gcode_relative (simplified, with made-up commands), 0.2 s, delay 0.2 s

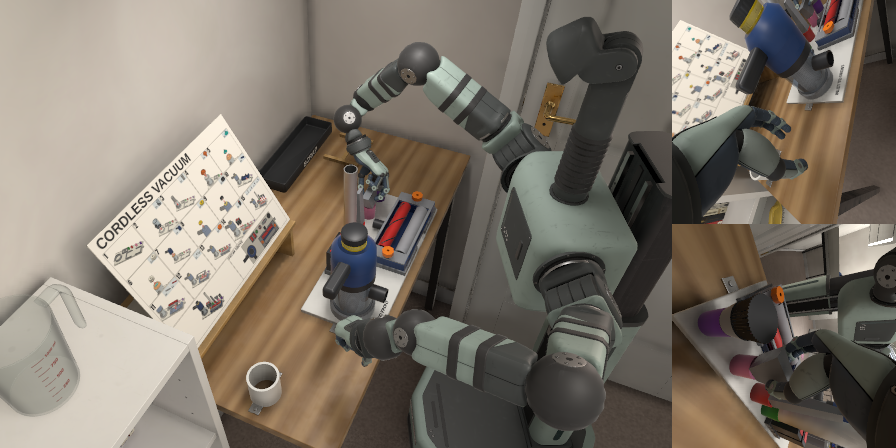R 390 -319 87, 19 39 -90, -90 43 -1, 27, tips 9 18 103, 19 58 104, 6 58 104, -8 35 47. L 446 181 142, -1 1 -100, -51 86 1, 42, tips 12 -12 104, 19 -66 105, 5 -66 105, -9 -34 56. Base. Camera 489 776 1092, -1 -70 -71, -100 1 0

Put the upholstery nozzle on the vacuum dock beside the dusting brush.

T1 G91 G1 X-0.6 Y0.7 Z17.1 A0.0 B0.0 C0.0 S30.6
T1 M100 (ring) 0.0 0.3 1.2
T2 G91 G1 X0.0 Y0.0 Z0.0 A0.0 B0.0 C0.0 S41.6
